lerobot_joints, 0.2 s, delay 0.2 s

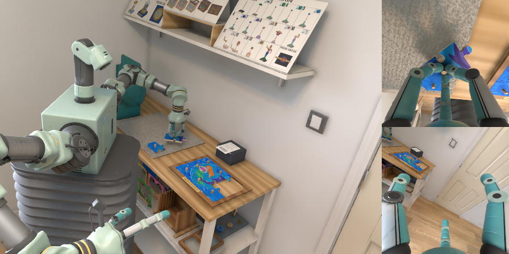R joints 29 129 -73 117 15 72 114, 304 -435 1144, 69 70 -19, 71 -70 2, 142, tips 0 -82 147, 71 41 147, -71 41 147. L joints 59 91 -71 109 -122 95 -21, 334 522 896, 0 0 -100, 98 -20 0, 6, tips 0 9 146, 12 -7 146, -10 -6 146. Torso joints 367. Base. Camera 350 -993 1710, 4 90 -44, 99 2 12
{"right_j1.pos": 29.1, "right_j2.pos": 128.9, "right_j3.pos": -72.8, "right_j4.pos": 116.6, "right_j5.pos": 14.8, "right_j6.pos": 72.2, "right_j7.pos": 113.9, "right_grip.pos": 100, "right_thumb_x.pos": 0.0, "right_thumb_y.pos": -81.8, "right_thumb_z.pos": 146.7, "right_index_x.pos": 70.7, "right_index_y.pos": 40.8, "right_index_z.pos": 146.7, "right_middle_x.pos": -70.7, "right_middle_y.pos": 40.8, "right_middle_z.pos": 146.7, "left_j1.pos": 59.4, "left_j2.pos": 90.6, "left_j3.pos": -70.8, "left_j4.pos": 109.2, "left_j5.pos": -122.0, "left_j6.pos": 95.0, "left_j7.pos": -21.2, "left_grip.pos": 4, "left_thumb_x.pos": 0.0, "left_thumb_y.pos": 8.6, "left_thumb_z.pos": 146.2, "left_index_x.pos": 11.6, "left_index_y.pos": -6.8, "left_index_z.pos": 146.3, "left_middle_x.pos": -9.8, "left_middle_y.pos": -5.5, "left_middle_z.pos": 146.1, "t1.pos": 367.1, "forward.pos": 0.0, "left.pos": 0.0, "turn_left.pos": 0.0}

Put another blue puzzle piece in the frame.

{"right_j1.pos": 29.2, "right_j2.pos": 128.9, "right_j3.pos": -73.0, "right_j4.pos": 116.6, "right_j5.pos": 14.7, "right_j6.pos": 72.2, "right_j7.pos": 113.8, "right_grip.pos": 100, "right_thumb_x.pos": 0.0, "right_thumb_y.pos": -81.8, "right_thumb_z.pos": 146.7, "right_index_x.pos": 70.7, "right_index_y.pos": 40.8, "right_index_z.pos": 146.8, "right_middle_x.pos": -70.7, "right_middle_y.pos": 40.8, "right_middle_z.pos": 146.8, "left_j1.pos": 67.2, "left_j2.pos": 69.7, "left_j3.pos": -71.6, "left_j4.pos": 109.5, "left_j5.pos": -133.0, "left_j6.pos": 108.4, "left_j7.pos": 38.8, "left_grip.pos": 0, "left_thumb_x.pos": 0.0, "left_thumb_y.pos": -2.0, "left_thumb_z.pos": 140.3, "left_index_x.pos": -3.1, "left_index_y.pos": 2.2, "left_index_z.pos": 137.4, "left_middle_x.pos": 4.2, "left_middle_y.pos": 2.4, "left_middle_z.pos": 137.1, "t1.pos": 367.8, "forward.pos": 0.0, "left.pos": 0.0, "turn_left.pos": 0.0}
